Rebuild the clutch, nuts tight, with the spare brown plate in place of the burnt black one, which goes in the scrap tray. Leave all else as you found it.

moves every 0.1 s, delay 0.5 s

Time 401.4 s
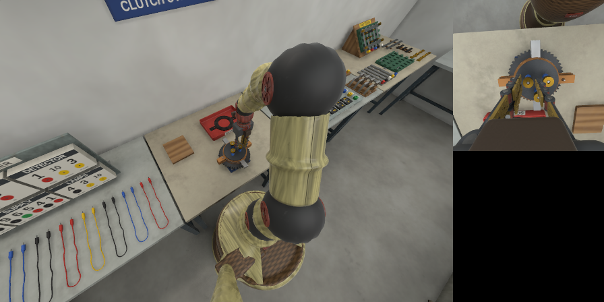C558 R519680372500600500416500446032e529539296

R494469489
R496480493
R499490497
hold
hold
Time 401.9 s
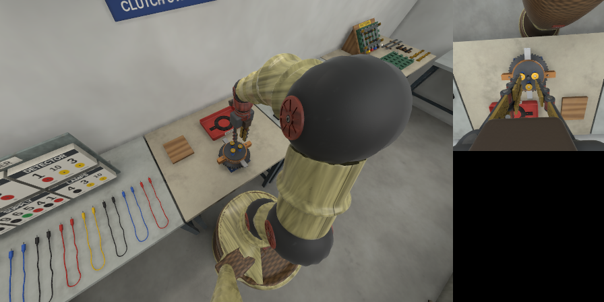C558 R516658366500600501416501446032e531534280

R501499499
hold
hold
hold
hold
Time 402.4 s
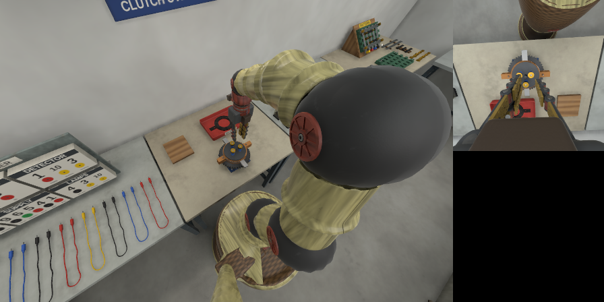C558 R514651363500600500416500446032e532533272

hold
hold
hold
hold
hold
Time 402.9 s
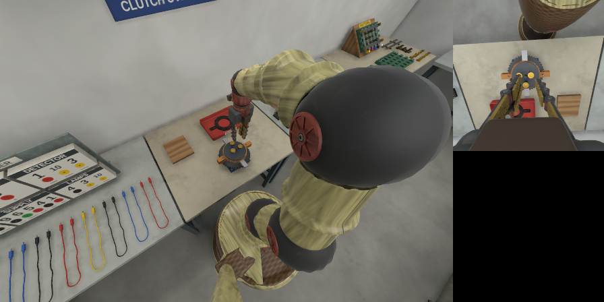C558 R514651363500600500416500446032e532533273

hold
hold
hold
hold
hold
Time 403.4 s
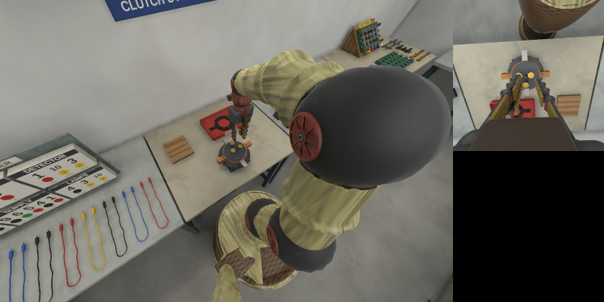C558 R514651363500600500416500446032e532533273

done
